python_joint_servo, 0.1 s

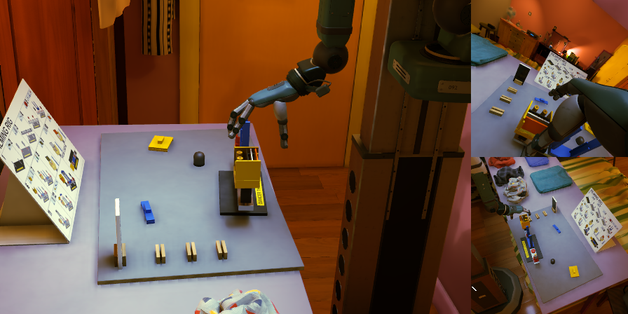R joints 88 37 142 -47 16, 102 -427 232, 17 -19 -97, -18 -97 16, 96, tips 15 -12 123, 24 105 125, 6 106 125. Torso joints 835. Base. Camera 1438 -638 885, -88 11 -46, 10 99 4
arm.servo_j([1.533, 0.644, 2.485, -0.816, 0.275])
arm.gripper.move(0.096)
arm.move_thumb(0.015, -0.012, 0.123)
arm.move_index(0.024, 0.105, 0.125)
arm.move_middle(0.006, 0.106, 0.125)
torso.move(0.835)
base.move(0.000, 0.000, 0.000)

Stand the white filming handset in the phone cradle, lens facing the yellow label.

arm.servo_j([1.530, 0.645, 2.485, -0.816, 0.276])
arm.move_index(0.024, 0.106, 0.124)
arm.move_middle(0.007, 0.106, 0.125)
base.move(-0.018, 0.000, 0.000)
